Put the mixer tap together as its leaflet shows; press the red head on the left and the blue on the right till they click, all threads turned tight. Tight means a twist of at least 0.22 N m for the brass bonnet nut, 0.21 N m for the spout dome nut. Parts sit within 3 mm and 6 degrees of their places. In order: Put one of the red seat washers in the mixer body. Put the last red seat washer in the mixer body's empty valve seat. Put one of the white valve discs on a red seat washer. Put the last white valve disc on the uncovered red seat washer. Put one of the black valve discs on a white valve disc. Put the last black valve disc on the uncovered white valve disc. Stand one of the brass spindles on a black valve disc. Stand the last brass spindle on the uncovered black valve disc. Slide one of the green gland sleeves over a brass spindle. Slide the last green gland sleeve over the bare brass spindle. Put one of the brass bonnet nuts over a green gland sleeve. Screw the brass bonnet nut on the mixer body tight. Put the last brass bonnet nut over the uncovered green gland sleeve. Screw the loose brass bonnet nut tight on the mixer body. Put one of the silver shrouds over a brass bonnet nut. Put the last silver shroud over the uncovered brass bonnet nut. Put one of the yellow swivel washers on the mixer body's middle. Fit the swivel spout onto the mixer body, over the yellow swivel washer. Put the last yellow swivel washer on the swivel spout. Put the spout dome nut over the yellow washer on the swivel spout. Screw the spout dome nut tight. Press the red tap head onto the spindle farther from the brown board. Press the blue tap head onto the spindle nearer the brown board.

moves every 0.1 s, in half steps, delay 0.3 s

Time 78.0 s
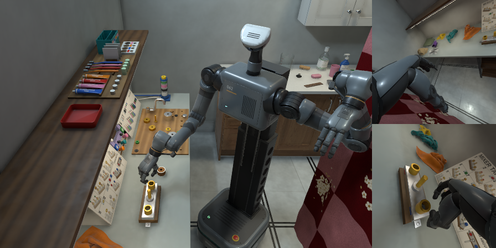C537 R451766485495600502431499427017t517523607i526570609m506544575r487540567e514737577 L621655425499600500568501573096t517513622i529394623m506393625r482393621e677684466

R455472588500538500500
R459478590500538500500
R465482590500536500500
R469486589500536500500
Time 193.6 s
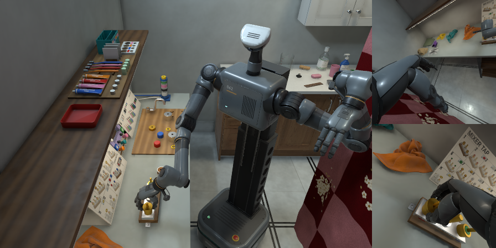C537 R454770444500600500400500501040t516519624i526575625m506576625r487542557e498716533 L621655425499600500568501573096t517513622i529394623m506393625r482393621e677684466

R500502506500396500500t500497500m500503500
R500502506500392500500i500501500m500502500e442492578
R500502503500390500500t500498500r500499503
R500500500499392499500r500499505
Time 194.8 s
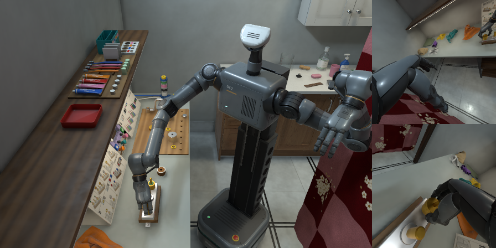C537 R453770445500600501531501405041t517519624i526577625m506576625r487540567e473703549 L620655425499600500568501573096t517513622i529394623m506393625r482393621e677684466

R500500500500504500500t501517496i499491499m500490498r500500497
R500502500501540499500t501515497m500491498e495520538
R501500501501574499500t501512497i500495499m500493498r500500497e509554561
R500500503500590500500t501514497i500495499m500493498r500500497e526568558
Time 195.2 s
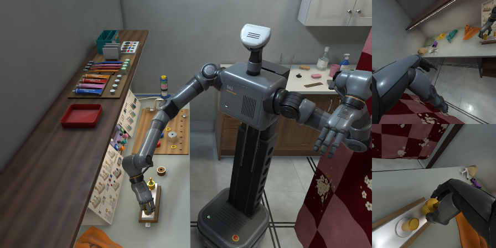C537 R453770445500600500546500411038t517520624i526575624m506575625r487540565e475700543 L621655425499600500568501573096t517513622i529394623m506393625r482393621e677684466

R500498500499594501500t502515497i500494499m500492498r500500497
R500498500499598501500t502517497i499492499m500490498r500500497
R499498499500604500500r500500497
R499498499500610500500
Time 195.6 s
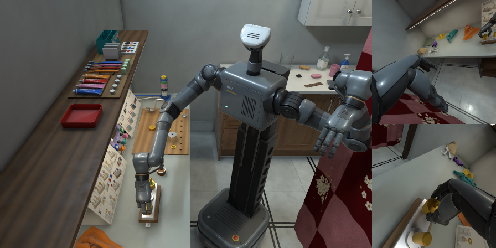C537 R454770445500600501488501401038t516521623i526575624m506575625r487540561e478712554 L621655425499600500568501573096t517513622i529394623m506393625r482393621e677684466

R499498499501612501500r500501498
R499500499501612501500e552506427
R501500499501612501500e532476416
R500500500501596501500t501517496r500501499
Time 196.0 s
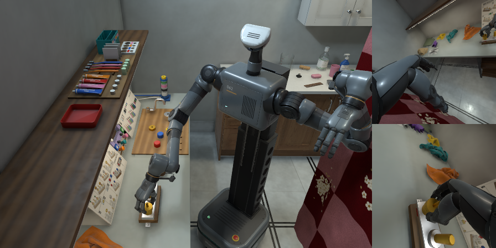C537 R454770444501600500428501431038t517521624i526575624m506575625r487540559e487719552 L621655425499600500568501573096t517513622i529394623m506393625r482393621e677684466

R500498500501552501500
R500498500501516501500
hold
hold
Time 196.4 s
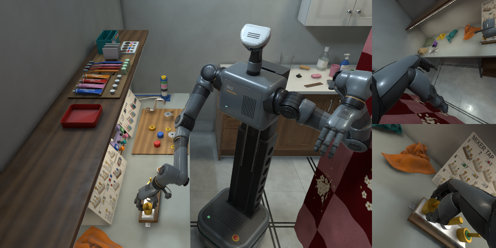C537 R454770444500600500400500498037t516520624i526575624m506575625r487542557e497716534 L621655425499600500568501573096t517513622i529394623m506393625r482393621e677684466

R499498501500502500500t501511498i500496499m500494498
R499498501500506500500t500502500i500499500m500499500
R499498501500502500500t500499500i500501500m500501500
R501498501500490500500t500499500i500502500m500502500
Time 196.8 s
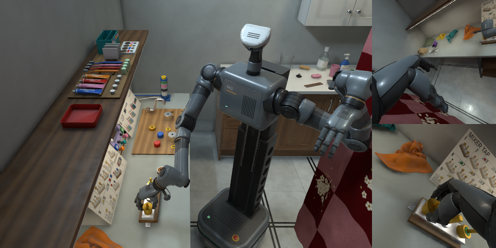C537 R454770444500600500400500499038t516520624i526575624m506574625r487542557e498716533 L621655425499600500568501573096t517513622i529394623m506393625r482393621e677684466

R500500503500452500500t500499500i500502500m500502500e468514550
R500500503500412500500t500498500i500503500m500503500
R499500504500394500500t500496500i500503500m500503500
R500500503499392499500i500501500m500502500
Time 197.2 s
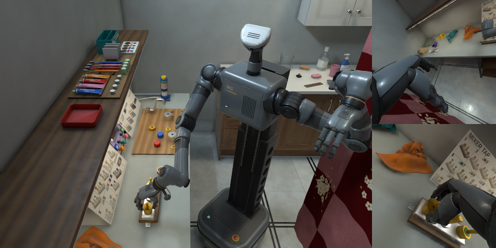C537 R454770444500600500400500493042t516518624i526577625m506577625r487542557e497716534 L621655425499600500568501573096t517513622i529394623m506393625r482393621e677684466

R500500503499392499500r500499504e440474561
R501500501500392500500r500498506
R500498500500400500500t501500500r500498506
R499500501499408499500r500499505
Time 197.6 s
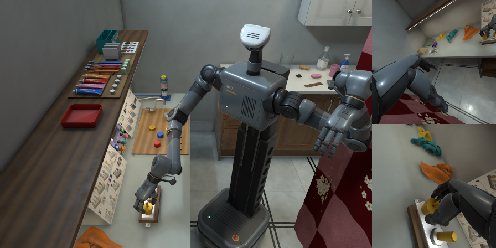C537 R454770445500600501440501420048t516514624i526579625m506580625r487542558e483716553 L620655426499600500568501573096t517513622i529394623m506393625r482393621e677684466

R497500503499412499500t501506500i500495500m500494500r500500505
R497498500499412499500t500505500
R499496499500418497500t500505500i500501500m500498500
R503496500500446497500t500505500i500501500m500500499
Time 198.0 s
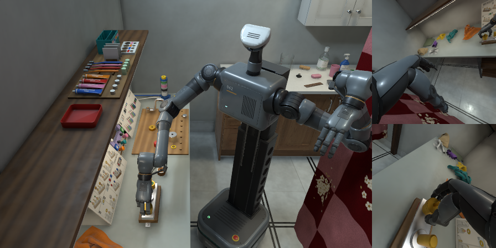C537 R454771445499600501498501400048t517514624i526578625m506579625r487540564e475708554 L621655425499600500568501573096t517513622i529394623m506393625r482393621e677684466

R503498500499474499500t500503499i500497500m500497499r500500499
R501498501500490500500t500510498i499493499m500493498r500500497
R500498500500500500500t501517496i499490498m500490497
R500500500501534499500t501518496m500490497r500500497
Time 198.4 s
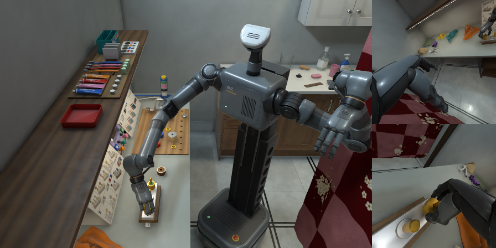C537 R453770445500600500546500411041t517519624i526577625m506576625r487540567e474700543 L621655425499600500568501573096t517513622i529394623m506393625r482393621e677684466

R500500500501572499500i499491499m500490498r500500497e508550562
R501498501500590500500t502518496r500500497e526570561
R500498500499594501500r500500497
R500498500499596501500m500489497r500500497
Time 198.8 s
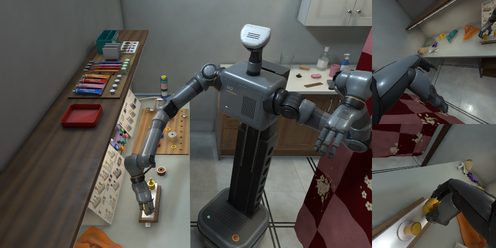C537 R454771445500600501523501403038t517520623i526575624m506575624r487540563e474704549 L621655425499600500568500573096t517513622i529394623m506393625r482393621e677684466

R499498499499602501500
R499498499500608500500r500501497
R499498499500612500500
R499498499501612501500e555508427
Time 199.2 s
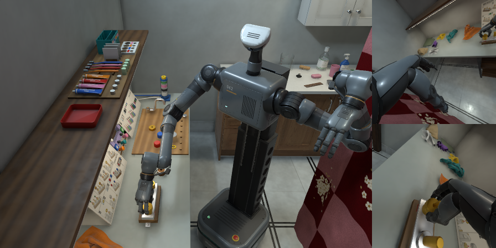C537 R454770445501600500463501407038t517521623i526576625m506575625r487540560e480714555 L621655425499600500568500573096t517513622i529394623m506393625r482393621e677684466

R500500497501612501500t501518496m500491497r500501499e534478414
R499498499501598501500
R500498500501556501500
hold
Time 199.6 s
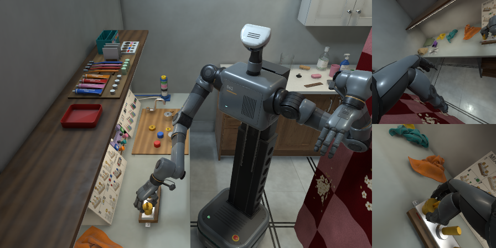C537 R454771444501600500403501474038t517520623i526575625m506574624r487541557e494719540 L621655425499600500568501573096t517513622i529394623m506393625r482393621e677684466

hold
R499498501500504500500t502516497i499493499m500492498r500501500
R499498501500506500500t501507499i500497499m500496499
R500498500500502500500t499500500i500501500m500501500r500499500
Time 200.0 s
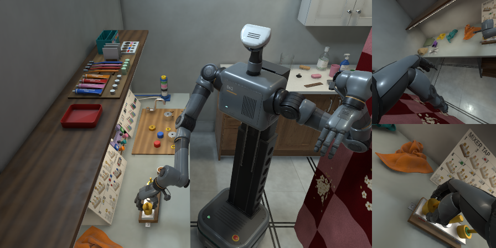C537 R454770444500600500400500498038t517520623i526575625m506574624r487542557e497716534 L621655425499600500568501573096t517513622i529394623m506393625r482393621e677684466

R500498500501488499500t500499500r500499500
R500498503500452500500t500499500i500502500m500502500e467512549
R500500503500414500500t500498500i500502500m500502500
R500502506500394500500t500497500i500504500m500503500
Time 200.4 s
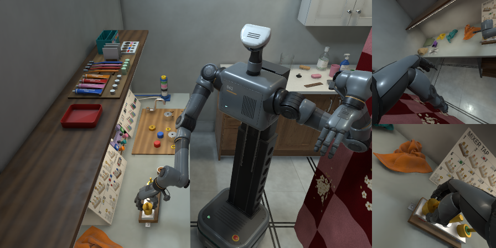C537 R454770444500600500400500497041t516518624i526576625m506576625r487542557e497716534 L621655425499600500568501573096t517513622i529394623m506393625r482393621e677684466

R500500506499390499500t500497500i500502500m500502500
R500500503499392499500r500500502e440474561
R500500500500392500500r500499505
R500498500500400500500r500499505
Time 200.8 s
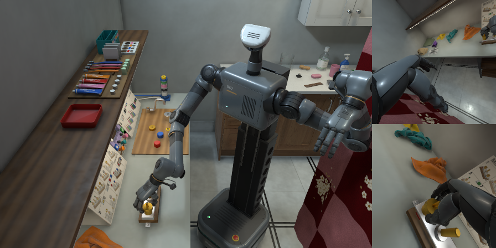C537 R454770445500600501419500441046t517516624i526579625m506578625r487542557e489718546 L621655426499600500568501573096t517513622i529394623m506393625r482393621e677684466

R500498500499408499500r500499506
R499500501500414497500t500505500i500495500m500495500r500499506
R497500503500416497500
R497498500499418499500t500505500i500495500m500495500r500500502
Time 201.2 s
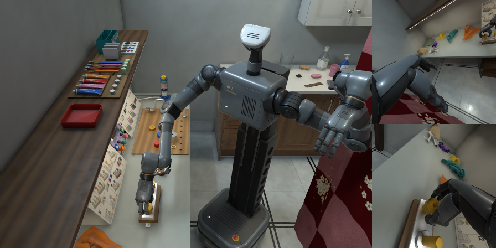C537 R454771445499600501483501402048t517514624i526579625m506579625r487541562e477710555 L621655425499600500568501573096t517513622i529394623m506393625r482393621e677684466

R501498499499444499500t500504500i500500499m500501500
R504498501499474499500t500501500i500501500
R503498503500490497500t501506499i500497500m500497499
R501498501t501513497i499493499m500492498r500500497
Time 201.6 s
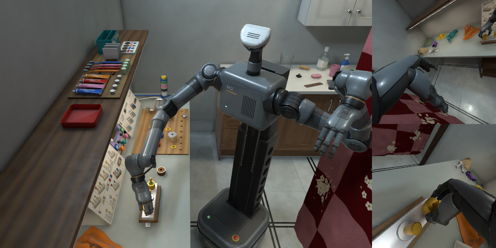C537 R453771444499600500543500410041t517518624i526576625m506576625r487540567e474700544 L621655425499600500568501573096t517513622i529394623m506393625r482393621e677684466

R500500500501530501500t501518496i499490498m500489497
R501500499501568501500m500489497r500500497e505548562
R500498500500588500500t501518496r500500497e523568561
R499498501499592499500r500500497
